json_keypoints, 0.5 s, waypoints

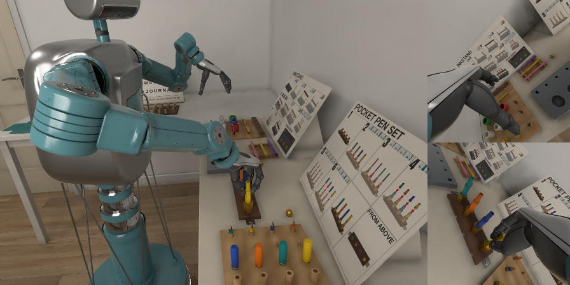R 468 -281 73, 5 4 -100, 87 50 7, 6, tips 16 36 124, 24 54 125, 7 60 125. L 409 238 226, 0 0 -100, -100 0 0, 96, tips 15 12 123, 21 -106 124, 4 -106 125. Base. Camera 388 -909 492, 0 92 -40, 100 -3 -7
{"right": {"points": [462.1, -285.4, 192.6, 457.2, -287.1, 72.0, 479.5, -274.3, 73.7], "thumb": [15.9, 36.1, 124.0], "index": [24.0, 53.6, 125.0], "middle": [6.7, 60.3, 125.4]}, "left": {"points": [408.5, 237.6, 345.5, 350.7, 237.8, 225.4, 466.7, 237.6, 225.6], "thumb": [15.2, 12.0, 123.1], "index": [21.2, -105.7, 124.2], "middle": [4.1, -106.2, 125.3]}, "base": [0.0, 0.0, 0.000]}

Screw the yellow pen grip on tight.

{"right": {"points": [463.0, -276.5, 193.5, 461.0, -275.9, 73.1, 479.8, -282.7, 74.4], "thumb": [17.0, 51.6, 118.9], "index": [22.1, 48.0, 122.8], "middle": [5.8, 51.7, 121.3]}, "left": {"points": [408.7, 238.0, 345.0, 350.7, 238.1, 224.9, 466.7, 238.0, 225.0]}, "base": [-0.1, -0.1, 0.000]}
